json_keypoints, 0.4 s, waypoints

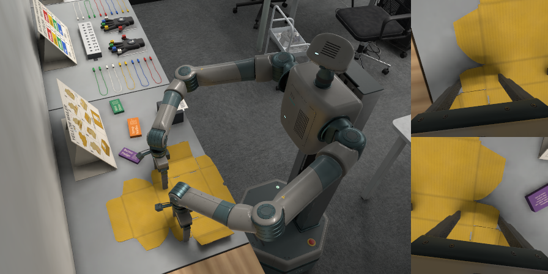R 685 -136 17, 0 3 -100, 1 -100 -3, 111. L 682 133 15, 0 -3 -100, 3 -100 3, 111. Base. Camera 916 844 1427, -27 -60 -75, -93 37 4
{"right": {"points": [685.6, -139.3, 136.6, 684.5, -69.9, 18.7, 685.8, -201.2, 14.5]}, "left": {"points": [682.8, 136.5, 135.3, 684.2, 67.6, 17.3, 680.8, 198.2, 13.3]}, "base": [0.0, 0.0, 0.000]}

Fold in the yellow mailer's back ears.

{"right": {"points": [683.3, -140.1, 178.9, 682.8, -82.3, 65.2, 684.4, -168.1, 54.5]}, "left": {"points": [680.0, 137.9, 177.1, 681.2, 80.0, 63.5, 679.3, 165.3, 52.6]}, "base": [0.0, -0.1, 0.000]}
